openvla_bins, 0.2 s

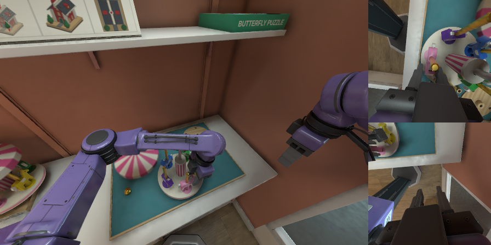R 308 104 360, 0 74 67, 88 -32 35, 35. L 40 229 512, -22 78 58, -37 -62 69, 35. Base. Camera 1432, 0 -74 -67

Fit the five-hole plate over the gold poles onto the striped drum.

114 112 145 130 133 134 157 128 123 123 128 128 128 95 128 128 128
